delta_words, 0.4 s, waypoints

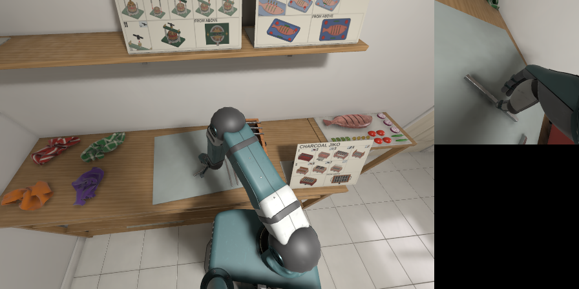R -73 893 468, 7 100 5, -58 0 81, 22, tips 15 28 125, 21 65 126, 4 65 125. Base. Head 7 55. Camera 953, 0 82 57, 100 0 0

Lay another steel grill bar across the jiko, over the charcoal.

R right 2 down 35 away 1t500500500 B500500500
